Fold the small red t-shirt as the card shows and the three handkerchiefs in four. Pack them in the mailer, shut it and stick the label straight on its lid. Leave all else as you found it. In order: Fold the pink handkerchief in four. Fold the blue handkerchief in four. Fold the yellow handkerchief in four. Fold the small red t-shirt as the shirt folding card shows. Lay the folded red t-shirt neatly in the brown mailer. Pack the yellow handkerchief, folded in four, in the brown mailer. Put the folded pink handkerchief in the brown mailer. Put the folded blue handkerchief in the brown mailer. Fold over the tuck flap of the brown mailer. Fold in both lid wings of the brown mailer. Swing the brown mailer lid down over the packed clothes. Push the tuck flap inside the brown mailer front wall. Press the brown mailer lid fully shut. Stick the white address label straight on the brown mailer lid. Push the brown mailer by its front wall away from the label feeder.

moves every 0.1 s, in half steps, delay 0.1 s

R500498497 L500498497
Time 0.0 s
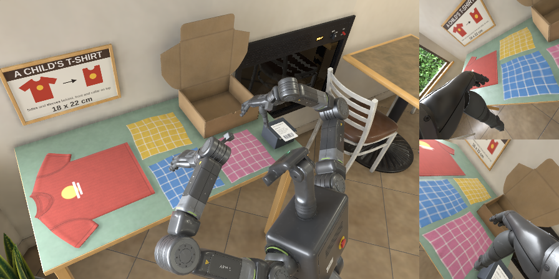C545 R555730508500600500420500559096t515488623i521606624m504606625r487607622l472604602e638722518 L493731435500600500580500440096t515512623i521394624m504394625r487393622l472396602e489709349

B500502495
B501506483
B503512466
B505517451
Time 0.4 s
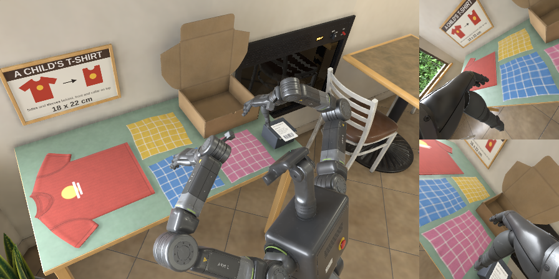C545 R560730509500600500423500564096t515488623i521606624m504606625r487607622l472604602e642722514 L494731439500600500577500436096t515512623i521394624m504394625r487393622l472396602e485709353

B506521440
B506524434
B506524433
B506522437
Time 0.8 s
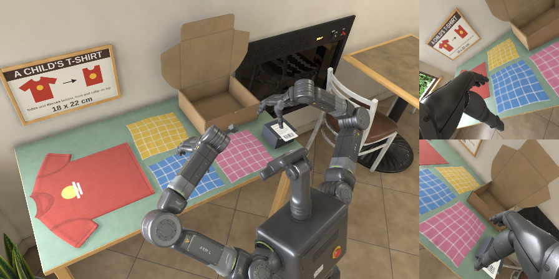C545 R576730510500600500437501577096t515488623i521606624m504606625r487607622l472604602e659722500 L499731455500600500563500422096t515512623i521394624m504394625r487393622l472396602e473709372

B506519446
B504515457
R502498499 L502498499 B502509472
B501504488
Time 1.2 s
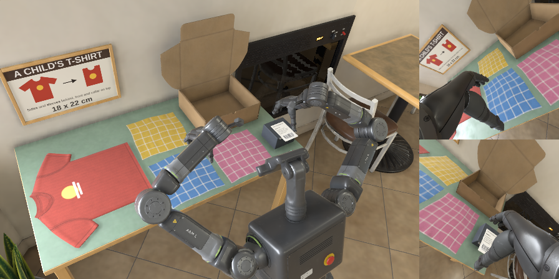C545 R588730509500600499448501585096t515488623i521606624m504606625r487607622l472604602e669722488 L503731465500600500552500415096t515512623i521394624m504394625r487393622l472396602e468709387

hold
hold
hold
hold
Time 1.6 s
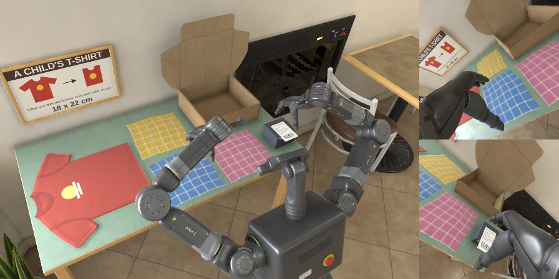C545 R588730509500600500448500585096t515488623i521606624m504606625r487607622l472604602e669722488 L504731465500600500552500415096t515512623i521394624m504394625r487393622l472396602e467709387

hold
R491500505500498500500t500502501i500499500m500499500r500498500l500499501 L502502509500502500500t500497501i500501500m500501500r500502500l500501501
R481504514t500508502i500496501m500498500r500496500l500497502 L506506522t500492502i500504501m500502500r500504500l500503501
R475508519500496500500t500503501m500496500 L508510530500504500500t500499500i500503501m500501500l500502501
R473510524t500509502i500491501m500495500r500495500l500496502 L509512532500506500500t500490502i500509502m500505500r500504500l500503502
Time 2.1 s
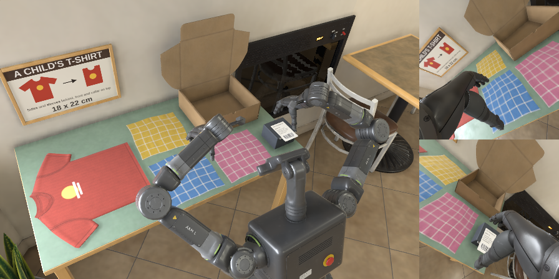C545 R586731512500600499447501585096t515493624i521603625m504605625r488604622l472602603e666722489 L505732468500600500551500414096t515507625i521397625m504395625r488396622l472398603e468709391

R470512523500494500500t500502500i500497500m500498500r500498500l500499500 L510512533500506500500t500499500i500503500m500502500r500502500l500499500
R470512523501494502500t500503500i500496500m500495500r500495500l500497501 L509514535503504500500t500497500i500504500m500505500r500505500l500501500
R467514526503494500500t500501499m500495500r500496500l500501500 L510518539503506500500m500505500l500503501
R465518527502494499500t500503499i500495500m500495500r500495500l500497502 L510520542500506500500t500497500i500504500m500505500r500505500l500505503
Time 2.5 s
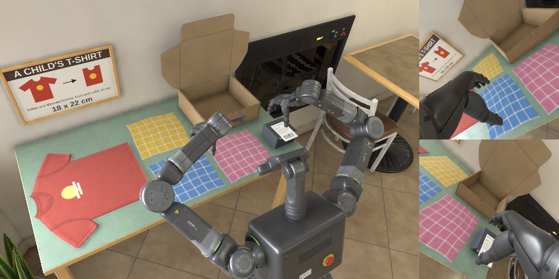C545 R579734517500600500443500582087t515497625i521597625m504599625r488599622l472599605e662723492 L507736477500600500547500412088t515504625i521403626m504400625r488401622l472399604e470711397

R465522527500494500500t500503500i500495500m500495500r500495500l501494503 L510522542500506500500t500496500i500504500m500505500r500505500l500505503
R467522529501494502500t500505500i500495500m500495500r500495500l501492503 L510526542500506500500i500501500m500501500r500505500l501505503
R467526529501494502500t500505500i500495500m500495500r500495500l500496502e478504511 L511526543502508499500t500486501i500506501m500504500r500504500l501505502
R467528529501492502500t500507500i500495500m500495500r500495500l500497501 L510530545502508499500t500497500i500504500m500505500r500504500l500501500
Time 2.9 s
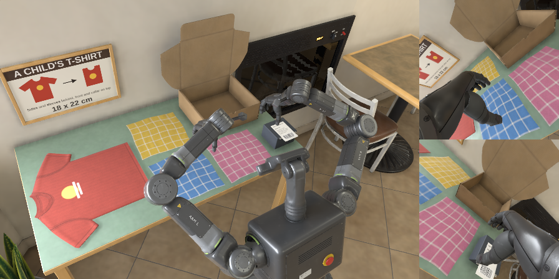C545 R572739524500600500440500580075t515501625i521591625m504593625r488592622l473592608e657724495 L509741486500600499543499410079t515499625i521406626m504404625r488407622l472406607e472713404

R468530528500492500500t500504500i500495500m500495500r500495500l500494501 L508530543503508500500t500498499i500502499m500505500r500505500l500504501
R471532528500492500500t500506500i500495500m500493500r500493500l500492501 L508534543501508502500t500499499i500502499m500507500r500505500l500507501e515512532
R474534528501492502500i500495500m500495500r500495500l500494500 L508534543500508500500i500503500r500505500l500508501
R477534525501494502500t500506500i500495500m500495500r500495500l500495500 L509534540500508500500t500494500i500507500m500507500r500505500l500507501
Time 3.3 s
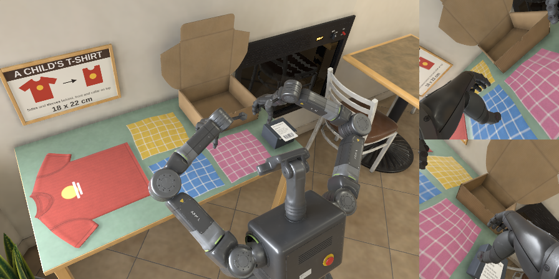C545 R565746531500600500435500576062t515508625i521584625m504586625r488585622l473585609e653727497 L511749496500600499537500407067t515494624i521411625m504412625r488413621l473413609e475716411

R481534524500496500500i500495500m500495500r500495500l500496500 L506536537502506499500i500510500m500505500r500505500l500505500
R483536523502496499500t500504500i500495500m500495500r500495500l500496500 L505538536503506500500t500496500i500504500m500505500r500505500l500505500
R484538522t500504500m500495500r500496500 L503536534t500496500i500505500m500505500r500505500l500503500
R486540520t500504500i500497500m500496500r500497500 L505538533500502500500t500496500i500504500m500505500r500505500l500502500
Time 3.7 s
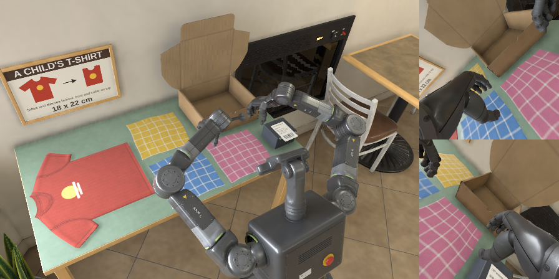C545 R561755537500600500432500574051t515513624i521578625m504580625r488579622l473580609e650730499 L512757505500600500533500405054t515488624i521419625m504418625r488419622l473420609e477721417

R489542518t500502500m500499500l500499500 L503538531t500496500m500504500
R488544516t500510498i500494499m500497499r500498500 L504540529t500496500i500503500m500503500r500502500l500501500
R488542513t500501500i500499500m500499500 L503540524t500493500i500504500
R491542514t500506500i500497500m500497500l500499500e494514505 L501540523t500499500i500501500m500502500r500501500l500501500e510518518
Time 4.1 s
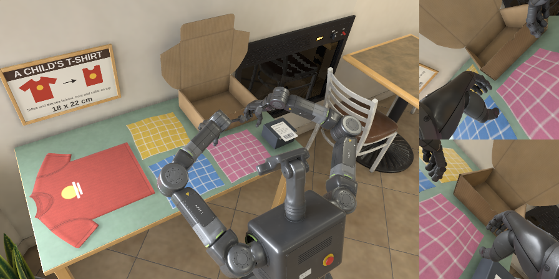C545 R559765541501600500432500574039t515520624i521573625m504576625r488576622l472579609e649734501 L513766512500600499532499405045t515483624i521424625m504423625r488423622l472421609e479726422

R494540511t500498501i500502501m500499501 L500538521t500498500i500502500
R494538508i500501500m500501500r500499500l500499500 L500536518t500501500i501500500m499500500r500501500l500501500
R492536507m499500500 L502534514i500499500m500501500
R494534505m500499500l500499500 L501530513t500499500i500501500r500501500l500501500
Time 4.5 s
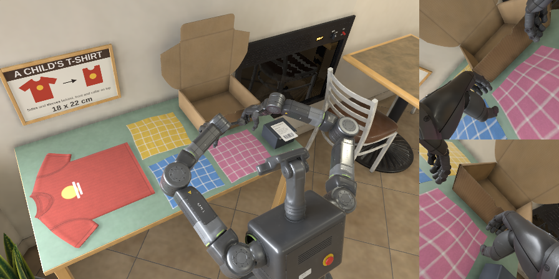C545 R557774544500600500432500574040t515520625i521575625m504576625r488576622l472578609e648737502 L514774517500600499532499405041t515481624i521426625m504425625r488424622l472422609e481730425

R495532504 L499528511i499500500
R497524503 L499524508
R498514501 L498514504
hold
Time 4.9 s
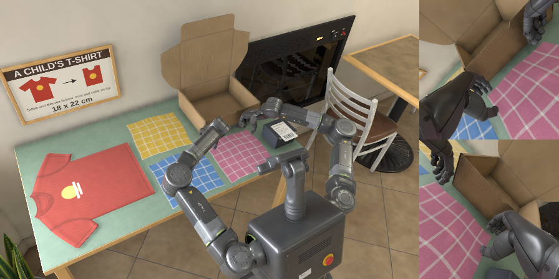C545 R556780545500600500432500574040t515519625i521575625m504574625r488575622l472577609e648740503 L514780520500600499532499405040t515481624i520426625m504426625r488425622l472423609e482733427

Li501500500
hold
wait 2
R499496496 L499496496
R500494494 L499494496
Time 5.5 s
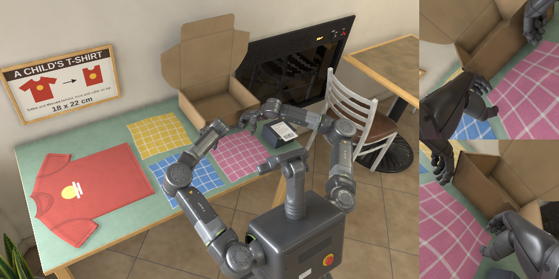C545 R556780545500600500432500574040t515519625i521575625m504574625r488575622l472577609e648740502 L513781520500600500532500405040t515480624i521426625m504426625r488425622l472423609e482733427

hold
hold
hold
R499498498 L500500497
R497506497 L500506497
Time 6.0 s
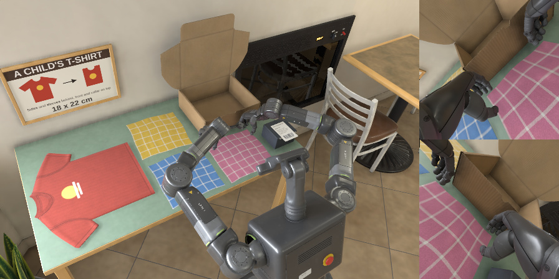C545 R556780545500600500432500574040t515519625i521575625m504574625r488575622l472577609e648740502 L513780520500600500532500405040t515480624i521426625m504426625r488425622l472423609e482733427

R497514497 L499514496
R500518497 L499518496
R502516499 L500516497
R500514497 L500514497
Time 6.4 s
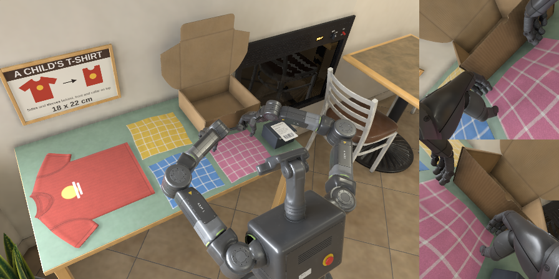C545 R556784545500600500432500574040t515519625i521575625m504574625r488575622l472577609e648741503 L513784520500600500532500405040t515480624i521426625m504426625r488425622l472423609e481735427

R499510496 L500512497
R499506496 L500508497
R500504497 L500504497
R500504497 L500502497
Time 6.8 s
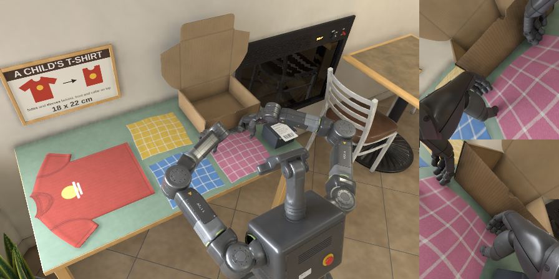C545 R556786545500600500432500574040t515519625i521575625m504574625r488575622l472577609e648742503 L513786520500600500532500405040t515480624i521426625m504426625r488425622l472423609e481736427

R499504498 L500504497
R499506498
L499504498i499500500
Lt499501500
L499506498
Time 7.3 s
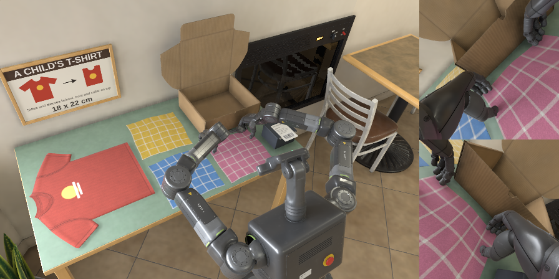C545 R556786545500600500432500574040t515519625i521575625m504574625r488575622l472577609e648742503 L514786520500600500532500405040t515481624i521426625m504426625r488425622l472423609e481737427

Rm500501500 Lm499500500
Li500499500
Rt500501500m499501500
Lm500499500
Rt500503500i500498500m500498500r500497500l500497500 Lt500497500i501502500m500502500r500503500l500503500
Rt500506499m500499500r500494500l500494500 L499504496t501494499m501501500r500506500l500506500
R502504499t501517497i500492499m501496499 Lt501483497i500508499m501504499
Rt502526493i500487497m500493498r500496500 Lt502475493i499513497m500506498r500504500l500504500
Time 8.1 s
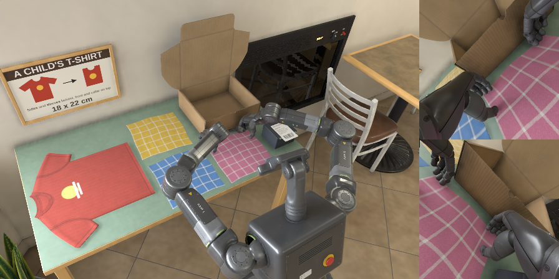C545 R556786545500600500432500574036t515522624i521573625m504573625r488571622l472573609e648742503 L513786520500600500532500405035t515477624i521427625m504427625r488429622l472427609e481737427

R500502497500500500500t503526491i500485496m500492498r500497500l500497500 Lt502475492i499515497m500508499r500503500l500503500
R502502496t502518493i499488497m500492498r500496500l500496500 Lt502483494i499512497m500508499r500504500l500504500
Rt500504500i500495500m500496500r500495500l500495500 Lt500495499i500506499r500505500l500505500
R500500497t499495504i500499501m500499501r500495500l500495500 Lt499505504i500501501m500502501r500506500l500506500
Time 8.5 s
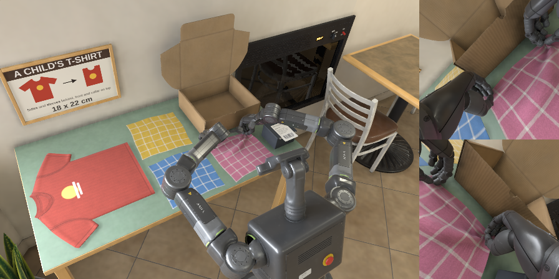C545 R556787545500600500432500574000t517548617i521560622m504563622r488566622l472568609e648743503 L514787520500600500532500405000t517452617i520442622m504437623r488434622l472432609e481737427

Rt499492504i500500501r500496500l500495500 L497500497t498523507i501488503m500493503r500496500l500496500
R500498497500500500500t499492504i500501501m500499501r500496500l500496500 L500498497i501486503m500491503
Rl500497500 Li501486503m500491503
R499498498t500498501i500500501r500498500 Li501490502m499494502
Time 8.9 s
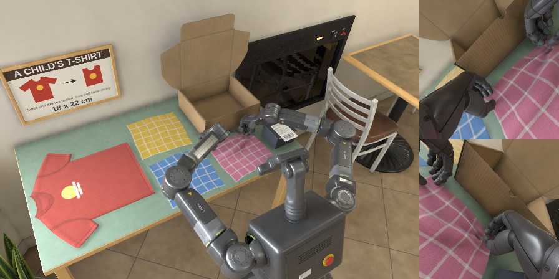C545 R556787545500600500432500574007t516540622i521560624m504563624r488561622l472562609e648743503 L514786520500600500532500405024t515471624i521432625m504432625r488432622l472430609e481736427

Rt500501500i500499500m500498500r500498500l500498500 Lm499496501
hold
Rr500498500 Li500497500
Rt500498501i500500501m500500501l501499500 Li500498500m500500501
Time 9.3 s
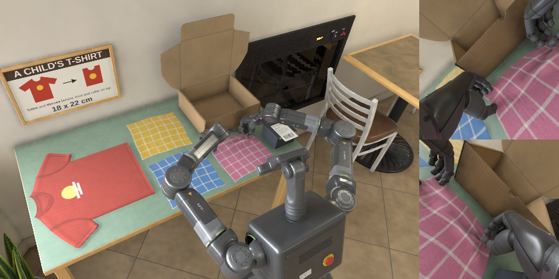C545 R556787545500600500432500574005t516540622i521559624m504561624r488559622l472560609e648743503 L514786520500600500532500405032t515475624i521428626m504428626r488431622l472429609e481736427

Rt499496501i500501501 Li500499500m500501500
Rt499496502r500499500l500499500
Rr500499500l500498500 Li500501500m500501500
Rt500497501 Li500501500m500502500
Rm500499500r500499500 Li500502500
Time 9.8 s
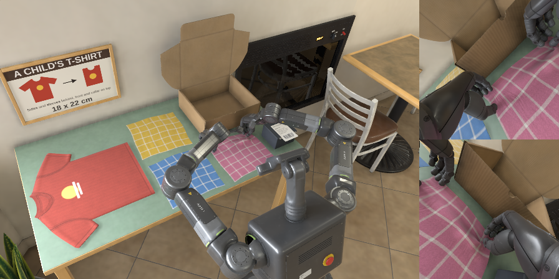C545 R556786545500600500432500574008t515537623i521560625m504560625r488556622l473558609e648743503 L514786520500600500532500405030t515475624i521429626m504430626r488431622l472429609e481736427

Rr500499500 Li500502500m500502500
Li500502500m500502500
Li500502500
Rt500503500i500497500m500499500 Lt500496501i500506500m500505500r500505500l500505500
R500502497t501514495i500492498m500496499 Li500506500m500506500
R500504497t503525489i499486495m500493497 Lt500496500i500506500m500506500r500505500l500505500
Rt503526487i499486494m500491497r500498500l500498500 Lt500494500i500506500m500506500r500505500l500505500
